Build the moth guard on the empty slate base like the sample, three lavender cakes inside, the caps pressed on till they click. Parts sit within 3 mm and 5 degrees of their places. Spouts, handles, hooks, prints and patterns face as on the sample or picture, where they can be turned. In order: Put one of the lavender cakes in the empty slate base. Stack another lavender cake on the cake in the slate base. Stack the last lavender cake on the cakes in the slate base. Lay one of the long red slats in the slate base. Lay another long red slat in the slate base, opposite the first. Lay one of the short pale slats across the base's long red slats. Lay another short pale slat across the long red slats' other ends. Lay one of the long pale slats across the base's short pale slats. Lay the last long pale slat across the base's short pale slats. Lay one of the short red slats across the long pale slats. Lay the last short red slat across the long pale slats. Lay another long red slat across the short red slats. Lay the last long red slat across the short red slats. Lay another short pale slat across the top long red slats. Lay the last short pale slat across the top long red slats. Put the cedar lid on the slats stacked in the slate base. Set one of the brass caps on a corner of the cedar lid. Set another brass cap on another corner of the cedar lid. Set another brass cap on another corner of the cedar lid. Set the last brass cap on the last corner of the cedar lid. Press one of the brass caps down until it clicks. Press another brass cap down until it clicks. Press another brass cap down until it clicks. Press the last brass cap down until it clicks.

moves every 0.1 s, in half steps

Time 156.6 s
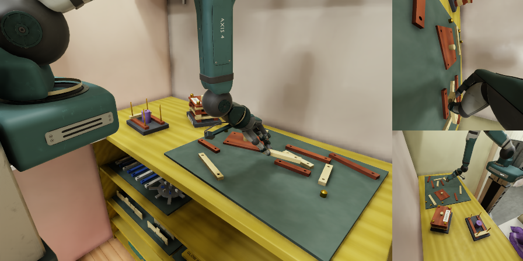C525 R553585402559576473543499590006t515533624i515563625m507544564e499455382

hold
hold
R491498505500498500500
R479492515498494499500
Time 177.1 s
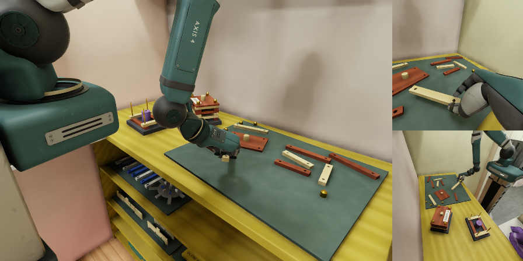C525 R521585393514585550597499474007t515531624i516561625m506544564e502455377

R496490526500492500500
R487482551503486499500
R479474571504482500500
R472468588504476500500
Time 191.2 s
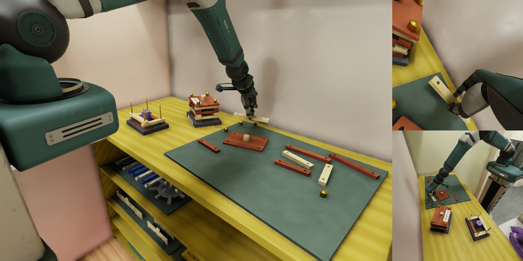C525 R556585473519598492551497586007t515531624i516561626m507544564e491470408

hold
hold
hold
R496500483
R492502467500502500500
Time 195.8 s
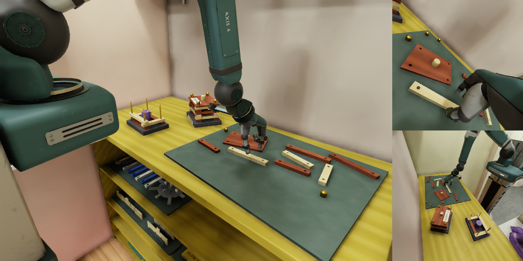C525 R546591415507600495583497555024t515520624i515574626m507543574e497455386

R520500476513528510500
R520502478512526509500
R515500484509518506500
R509500488506512502500
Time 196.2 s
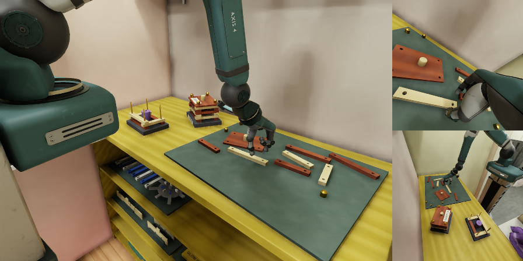C525 R550591411500600503592499538024t515520624i515574626m507543574e499455383

R505500493504506501500
hold
hold
hold
hold
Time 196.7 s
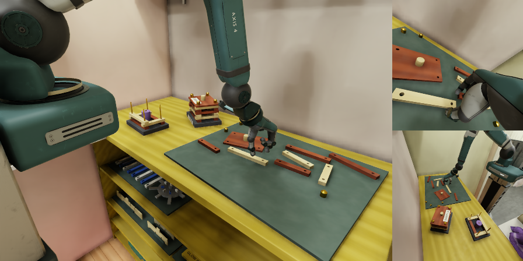C525 R550591410500600504593499536024t515520624i515574626m507543574e499455382

R501514503498498499500
R501528503498496499500
R495534496500500500500
R488528487506508502500
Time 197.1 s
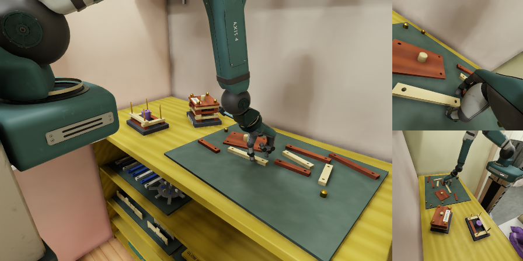C525 R550596410500600503593499537024t515520624i515574626m507543574e501459383

R476518473512520503500
R466506465517528505500
R458502464521532506500
R455500467522532504500
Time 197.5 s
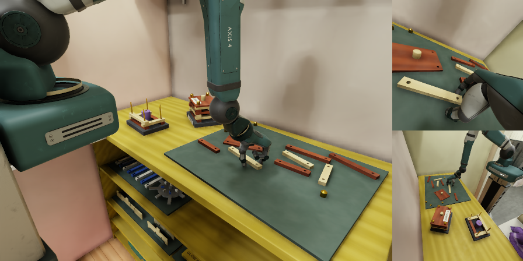C525 R542598403498598517599499516024t515520624i515574626m507543574e503460381

R450500470523532502500
R446502473523530501500
R445504481523528501500
R449502489524524499500
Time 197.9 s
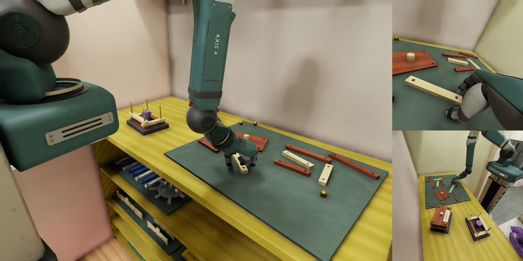C525 R532598399503594534600499495024t515520624i515574626m507543574e504461380

R462502494518516498500
R475500497511510500500
R487502499504504500500
hold
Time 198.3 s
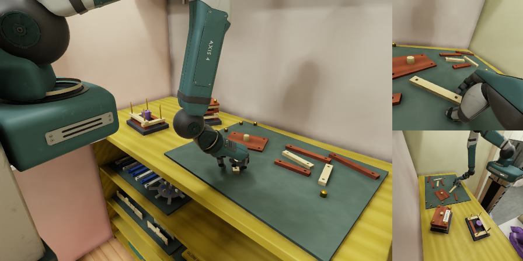C525 R527598398506591541599499488024t515520624i515574626m507543574e505464381

hold
hold
hold
R503498497t500505500i500494500
R504500495500502500500
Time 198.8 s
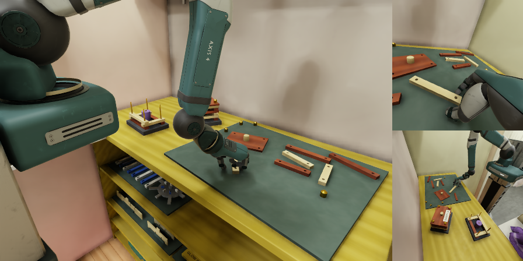C525 R527598398506591541599499488020t515522624i515571626m507543574e505464381

R503500497i500494500
R501500498t500504500i500493500
Rt500504500i500494500
Ri501493500
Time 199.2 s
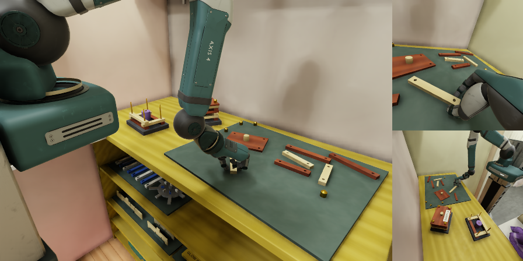C525 R528598398506591541599499488012t515527624i515564626m507543574e505464380

Rt500504500i501493500
Rt500504500i501493500
Rt500502500i500497499
Rt500503499i501495498
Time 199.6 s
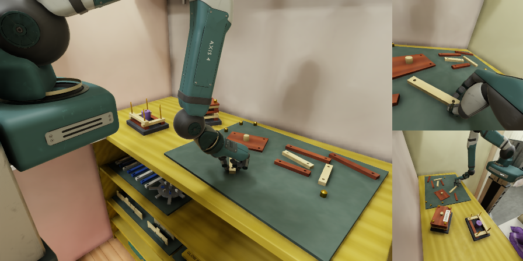C525 R528598398506591541599499488008t515528625i516560626m507543574e505464380

Rt500508498i501491497m500500497
Rt501509497
Rt500510497i501491497m500500497
Rt501509498m500500497
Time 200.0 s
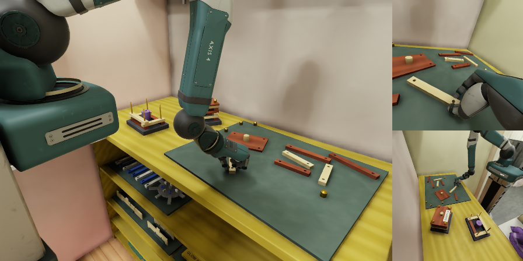C525 R527598398506591541599499488007t515529624i516559626m507543571e505464380

Rm500500497
Rm500500497
R500498500
R500484500m500500497
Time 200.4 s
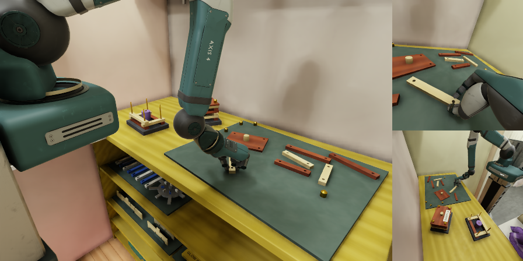C525 R527598398506591541599499488008t515529624i516558625m507544568e505464380

R500468500
R500452500
R500442500m500500497
R500452500
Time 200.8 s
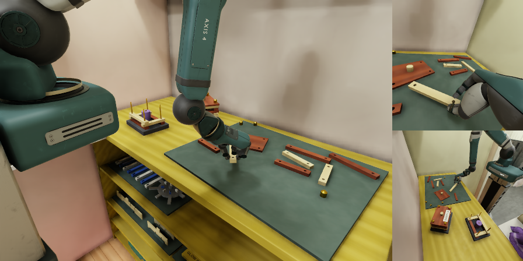C525 R528587398506591541599499488008t515529624i516558625m507544565e500454378

R500470500
R500486500t501510498m500501498
hold
R499500502
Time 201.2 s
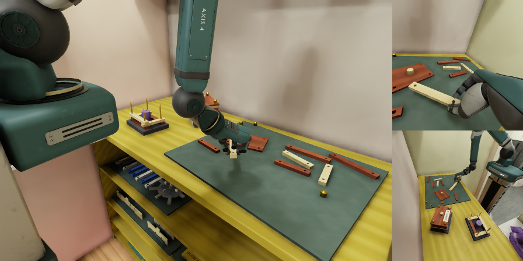C525 R528584397506591541599499488008t515529625i516558625m507545563e498450377

hold
hold
hold
R494496509500498500500
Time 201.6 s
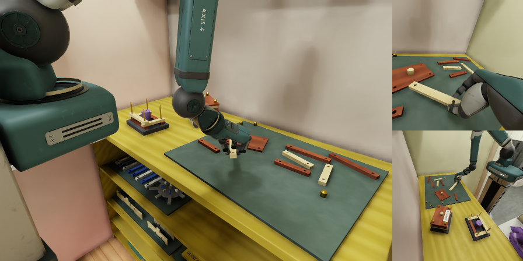C525 R527584398506591541599499488008t515529625i516558625m507545563e498450377

R486490520500494500500
R471480540502488501500
R460472559502482501500
R449466575502478501500
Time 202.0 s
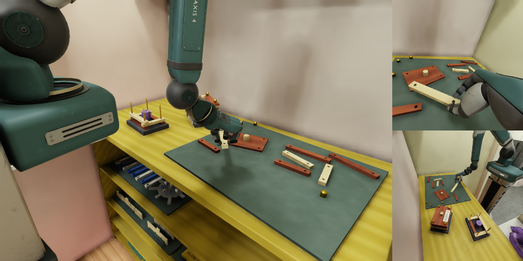C525 R520580407502591542600499498008t515529625i516558625m507545563e493446382

R444462583503476503500
R441460586503474503500
R441460586503474503500
R441460586503474503500
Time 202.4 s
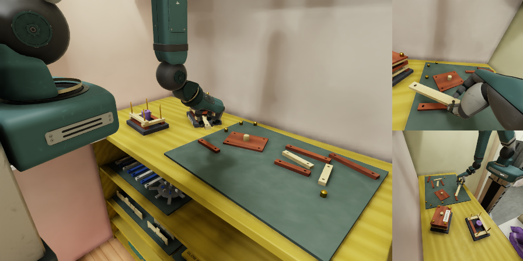C525 R508571424492590542599501516008t515529625i516558625m507545563e480438388

R438460587503474503500
R438460587503474503500
R440460588503476503500
R440462588503476503500
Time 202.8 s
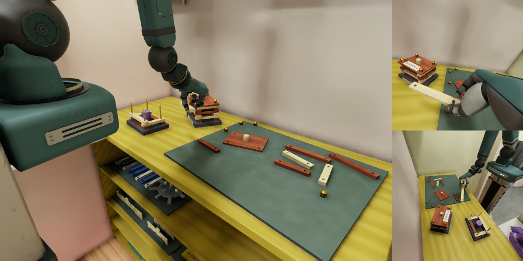C525 R495563442483589541594502534008t515529625i516558625m507545563e466432391

R437466589503476503500
R435474590503476503500
R436480591503478503500
R436490591501478503500
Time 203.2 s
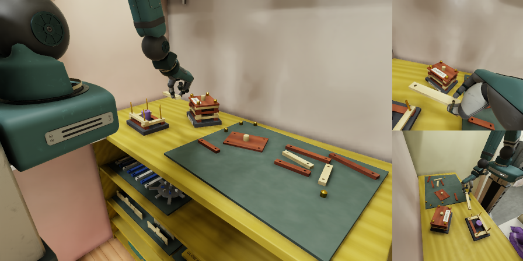C525 R483558458476589539588503547008t515529625i516558625m507545563e457429394

R434496592501480503500
R433500594502482505500
R435502590502482505500
R441512580501484503500
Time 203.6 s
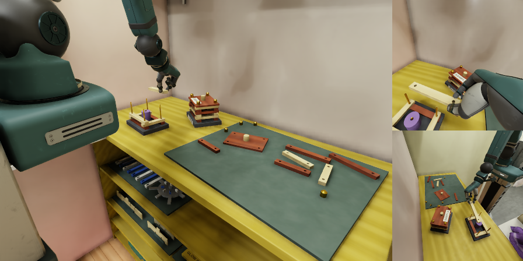C525 R467558479468588535579505561008t515529625i516558625m507545563e451433402

R453526565501488503500
R471542540
R487548516502498501500
R497540501
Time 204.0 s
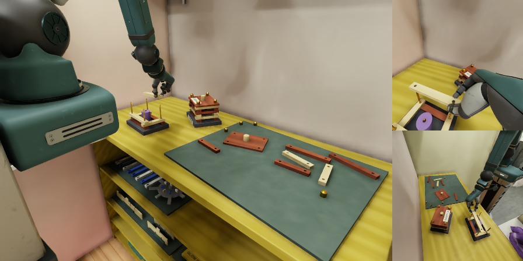C525 R462567486465588534577506564008t515529625i516558625m507545563e450440411

R501524498
R500510500
hold
hold
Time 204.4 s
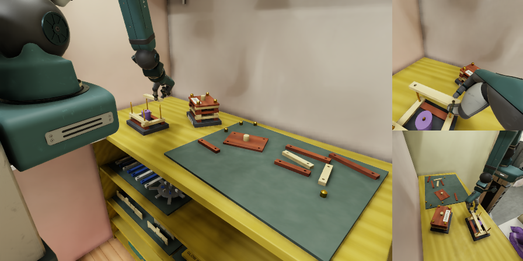C525 R462569486465587534577505564008t515529625i516558625m507545563e450442413

R501500498
hold
hold
hold
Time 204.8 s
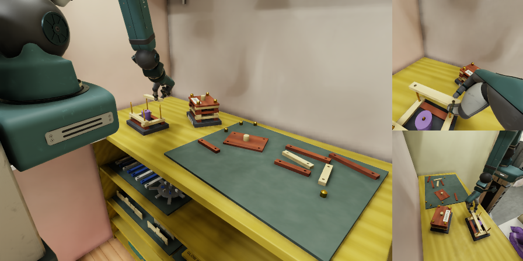C525 R462569486465587534577505564008t515529625i516558625m507545563e450442413

R500504500
R498508499498498499500
R498512499
R500514500
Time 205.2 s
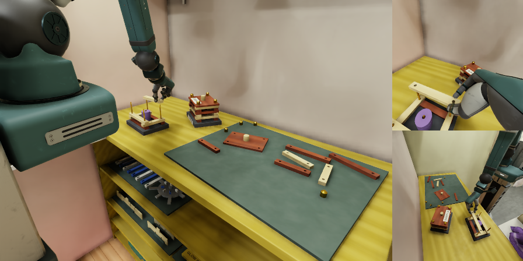C525 R462571485466588533576506564008t515529625i516558625m507545563e450443414

R500516500t502510497i501493498
R500516500
R500512500
R500508500
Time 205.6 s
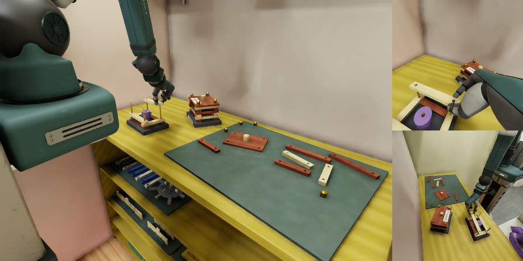C525 R462574485466588533576506564008t516530624i516559626m507545563e451446416

hold
hold
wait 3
R500504500504500500500
R501512498508500497500
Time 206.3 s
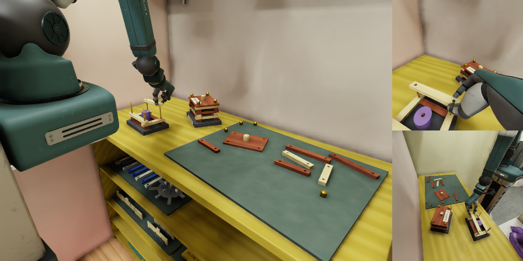C525 R462574486466588534576505564007t516530624i516559626m507545563e451446416

R499522497508500497500
R499532497507500498500
R500538500505500498500t500509498i501491498
R500540500
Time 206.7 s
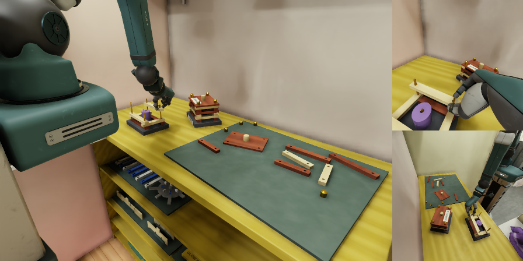C525 R462581485467586538576500565008t516530624i516560626m507545563e452452420

R500540500
R500536500
R500526500
R500516500
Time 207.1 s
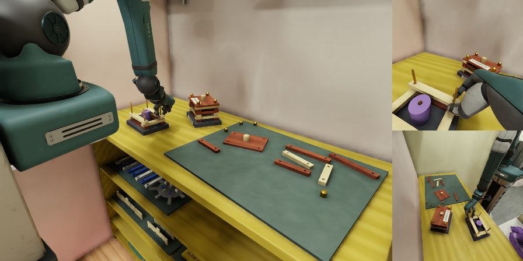C525 R462588485467586539576500565007t515530624i515560626m507545562e453459424

R500508500
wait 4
Rt501504499i501495499
Rt500501500i500499500
Rt500498500i500502500
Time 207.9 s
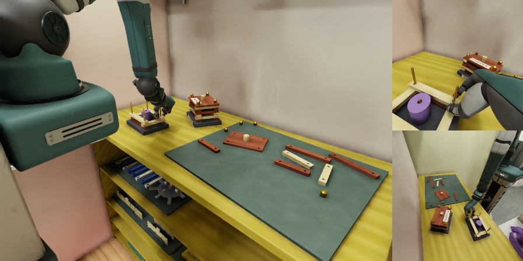C525 R462589485467586539576500565009t515529624i515560627m507545562e454460425

Rt500496500i500504500
Rt500490500i499514499m500500502
Rt500490500i499512499m500499507
Rt500496500i500507499m500499505
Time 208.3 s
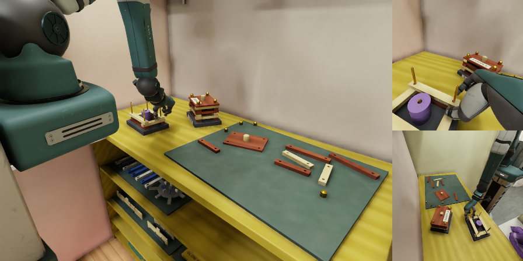C525 R462589485467586539576500565023t515520624i515572626m507544566e454460425

Rt500501500m499500506
Rt500503500i500499500m499500506
Ri500499500
R501492498m500499503
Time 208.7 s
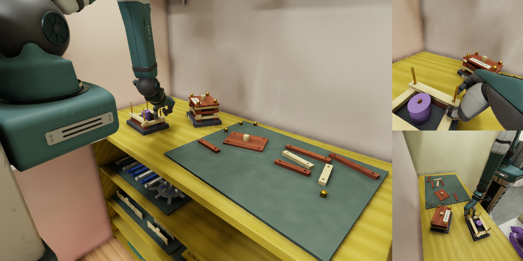C525 R462589485467586539576500565021t515522624i515572626m506543572e454460425

R502476494m500500502
R506452491500502500500
R509428488
R515418484498502499500
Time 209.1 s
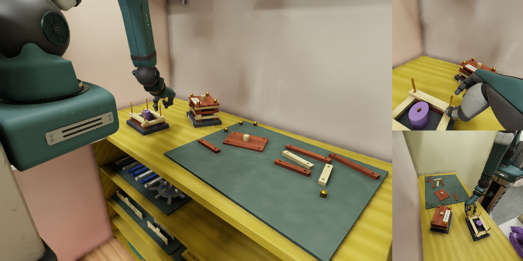C525 R463577483468586539577500564020t515522624i515572626m506543574e453451419

R521418478499502497500
R537442465497500492500t500498500i500502500
R560482451492498482500
R577510440490496477500
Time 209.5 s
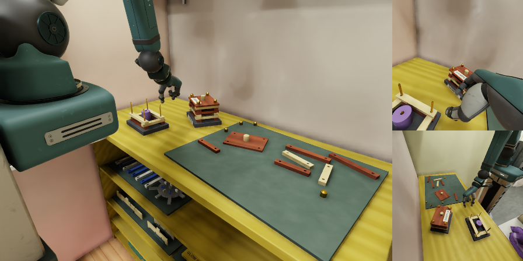C525 R473568475476590536576495564023t515521624i515573626m506543574e455440409

R583520436488496476500
R584520434488498476500
R586520435488498476500
R586522435485498477500
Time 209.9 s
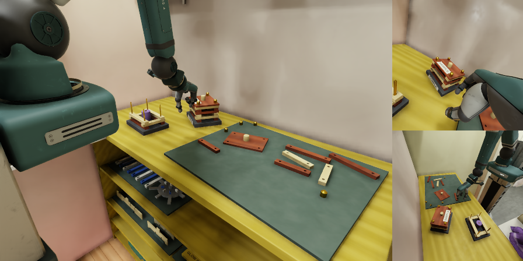C525 R492573462492596528573487567023t515521624i515574626m506543574e464442406

R586522435483498476500
R586520433483498478500
R586520433483498478500
R586520433481496477500
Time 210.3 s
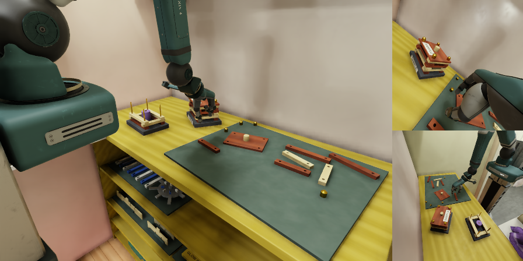C525 R510578448507598516570484570023t515521624i515574626m506543574e475444402

R586520433480496479500
R586520433479498481500
R586522433479496481500
R586520435479496481500
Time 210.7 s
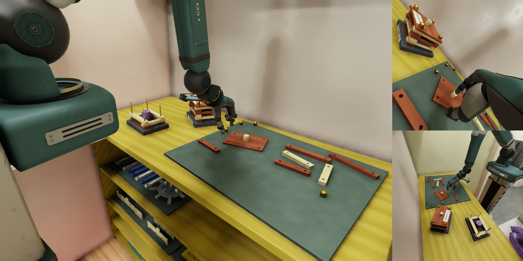C525 R529582434521598502565485574023t515521624i515574626m506543574e485448396

R585522432479496483500
R585522432478496485500
R586522435478494485500
R586520435475494486500
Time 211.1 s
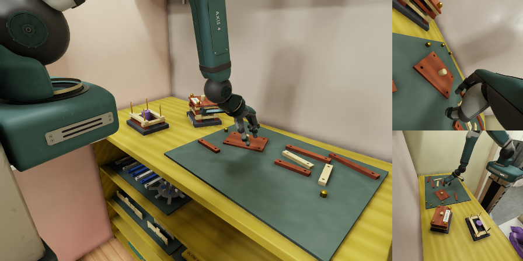C525 R548587421532594488560490579023t515521624i515574626m506543574e494454390

R584520434475494486500
R575518439479494488500
R563516449482494491500
R547512462485496494500
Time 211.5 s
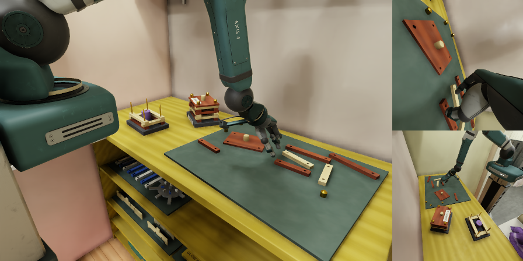C525 R563590409540588476556497583023t515521624i515574626m506543574e501459384

R529508475491496496500
R517504485495498496500
hold
hold
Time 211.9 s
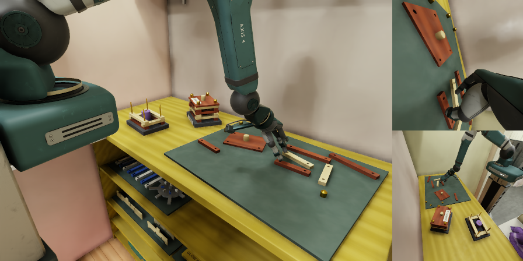C525 R566591407542587474555498583023t515521624i515574626m506543574e503461382

hold
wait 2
R500514500
R498528499
R496534499
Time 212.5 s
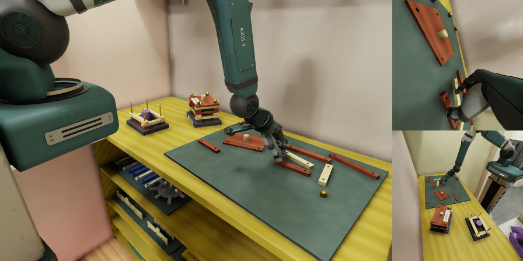C525 R566593407542587474555499583023t515521624i515574626m506543574e504464383

R491530494t500505500i500494500
R488516493
R485506490t500505500i500494500
R490500494t500504500i500494500
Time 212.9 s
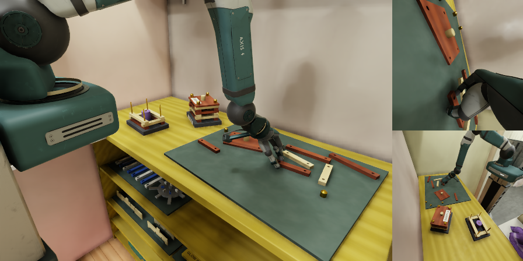C525 R564598405543586473555498583016t515525624i515568626m506543574e505466383

Rt500504500i500494500
Rt500504500i500494500
Rt500504500i500493500
Rt500504500i501493500
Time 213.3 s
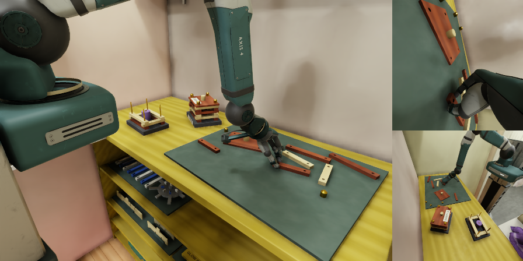C525 R563598405543586473555499583009t515529624i515562626m506543574e505466383

Rt500500499i500497499
Rt500504499i501495498m500500499
Rt501509498i501492497m500500497
Ri501492497
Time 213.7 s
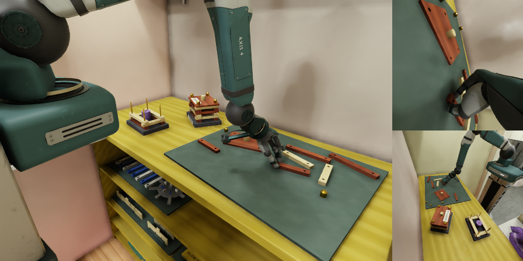C525 R563598405542587473555499583008t515529624i516559626m506544573e505466383

Rt501510498m500500497
Ri501491497m500500497
Rm500500497
R500498500m500500497
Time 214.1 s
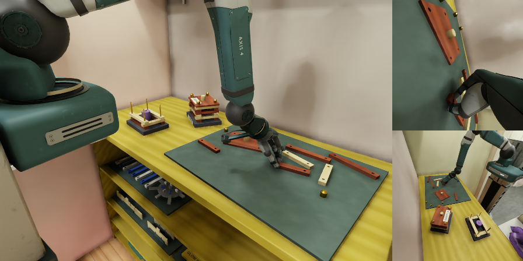C525 R563598405542587473555499583007t515530625i516559625m506544570e505466383

R500486500
R500470500i501492498m500500497
R501452498
R499442497
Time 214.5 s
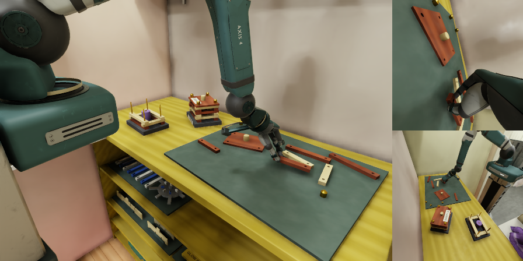C525 R563590405543586473555498583007t515530625i516560626m506544566e503461382

R500450500m500500497
R500468500499500502500
hold
R501496498m500501498
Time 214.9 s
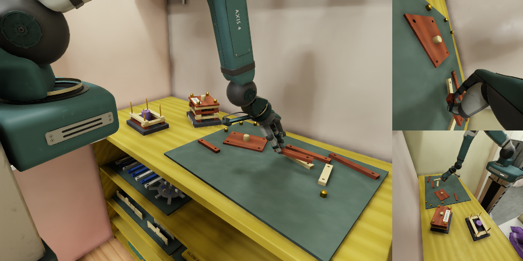C525 R563585405542587473555499583007t515530625i516560626m506544564e500455381

hold
hold
R491496507500498500500
R479492515500496500500
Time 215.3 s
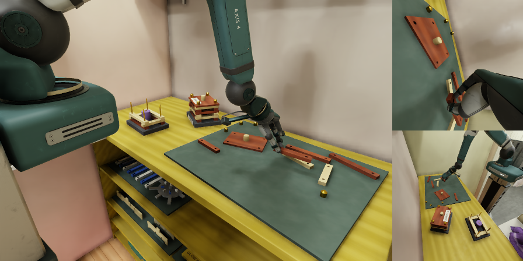C525 R563584405542587473555499584008t515530625i516560626m506545563e499454381

R459484529500492500500
R439478541501486498500
R426472551501482498500
R421470555500482500500
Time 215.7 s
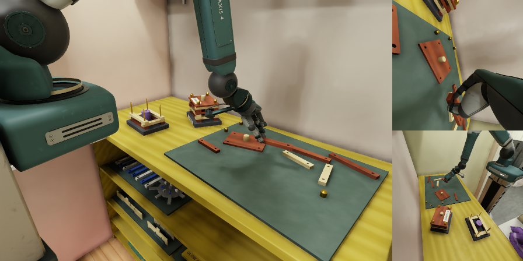C525 R549579414546586478545499589008t515530625i516560626m506545563e493449385

R415468557500480500500
R415468559500478500500
R415468559500478500500
R415470559500478500500
